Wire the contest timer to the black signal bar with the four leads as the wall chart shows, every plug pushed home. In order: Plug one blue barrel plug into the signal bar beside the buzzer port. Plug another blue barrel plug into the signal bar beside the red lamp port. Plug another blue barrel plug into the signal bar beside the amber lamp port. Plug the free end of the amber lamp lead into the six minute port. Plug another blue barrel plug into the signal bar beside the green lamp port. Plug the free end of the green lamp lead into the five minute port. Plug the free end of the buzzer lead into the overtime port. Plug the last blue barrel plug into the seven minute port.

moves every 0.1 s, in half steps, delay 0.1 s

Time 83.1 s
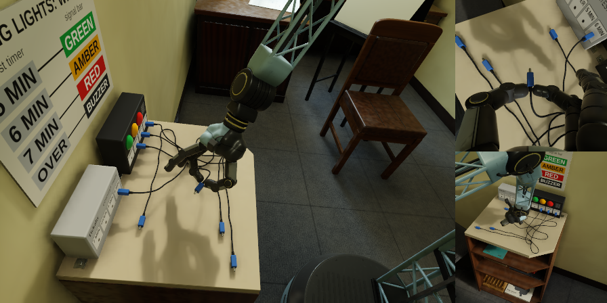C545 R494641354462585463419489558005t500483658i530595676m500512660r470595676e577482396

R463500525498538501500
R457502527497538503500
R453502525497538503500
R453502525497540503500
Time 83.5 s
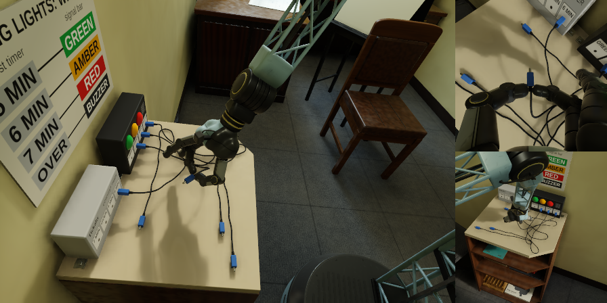C545 R487640359454585474438490578005t500483658i530595676m500512660r470595676e580486400

R452502526498540504500e516554533
R453504525498540504500e519560536
R453504525498538504500e515562531
R451502525498538504500e510560525
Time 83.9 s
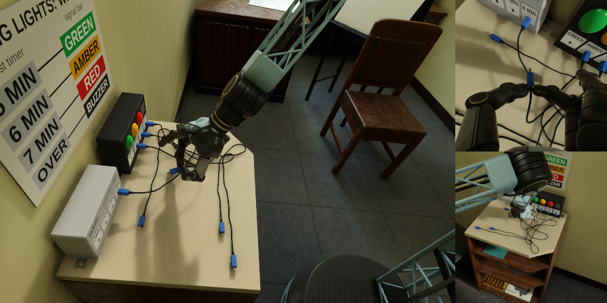C545 R477641365447584487463491593005t500483658i530595676m500512660r470595676e582495405

R451502525498540504500e501560517
R452502523501540504500
R452504523501536504500
R454508519501530504500
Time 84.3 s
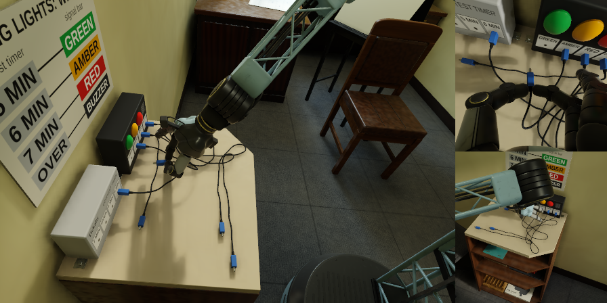C545 R467641371444583501491493599005t500483658i530595676m500512660r470595676e582505408

R454512514500524503500
R459516507500514503500
R467516504501506502500t500508496m500485492e481530490
R477514500
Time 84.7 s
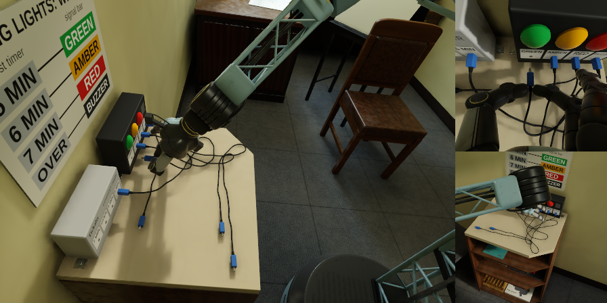C545 R457644374444582510508493599005t500483658i530595676m500512660r470595676e577512405

R486508499t500506497i500499501m500489494r500499500
R493502501t500505498m500493496
R498500501501500502500
Rt500506497m500491495
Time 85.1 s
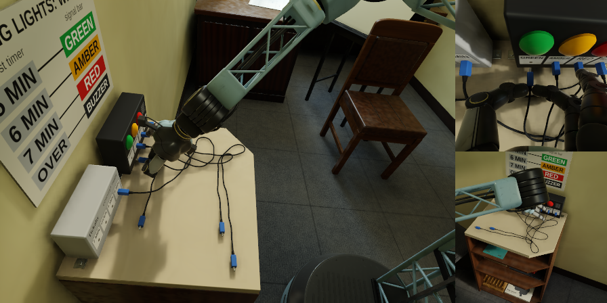C545 R454646374444582511509493599005t500483658i530594677m500511661r470594676e574515404

Rm500492496
Ri500501499m500491495
Rt500507496m500489494r500501500
Rt500508495m500488493
